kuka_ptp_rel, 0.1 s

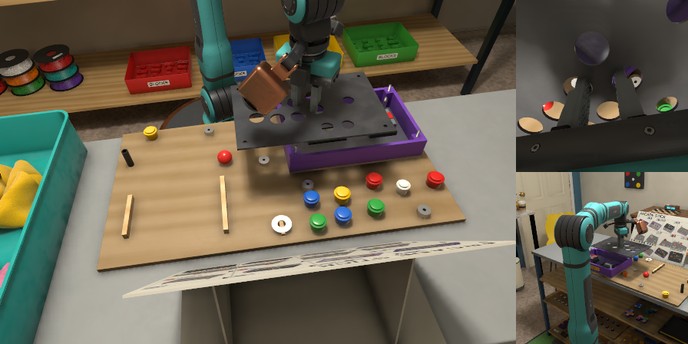R joints -1 -6 105 0 81 55, 594 11 153, 0 -1 -100, 81 58 0, 26. Camera 1074 -308 610, -61 25 -75, 45 89 -6

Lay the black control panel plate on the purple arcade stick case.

PTP_REL {A1 -2.18, A2 0.10, A3 0.27, A4 0.01, A5 -0.38, A6 2.17}
GRIP(14.8)
